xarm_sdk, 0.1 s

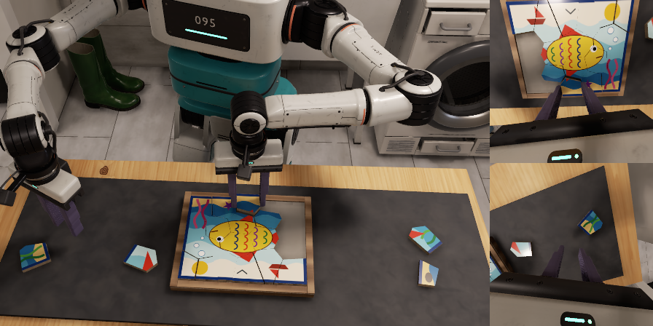R 600 -128 75, 0 0 -100, -19 -98 0, 38. L 407 191 53, 0 0 -100, 39 -92 0, 49. Base. Camera 1000 393 916, -61 -22 -76, -33 94 0
right.set_servo_cartesian([599.5, -128.4, 74.8, 179.9, -0.1, -10.7])
right.set_gripper_position(249)
left.set_servo_cartesian([407.4, 190.8, 52.9, -179.9, 0.0, 22.9])
left.set_gripper_position(327)
base.move(0.0, 0.0, 0.0)

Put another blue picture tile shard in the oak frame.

right.set_servo_cartesian([599.5, -128.4, 74.9, 179.9, -0.1, -10.7])
left.set_servo_cartesian([411.9, 191.3, 50.8, -179.9, -0.1, 23.2])
left.set_gripper_position(262)
base.move(0.0, 0.1, 0.0)
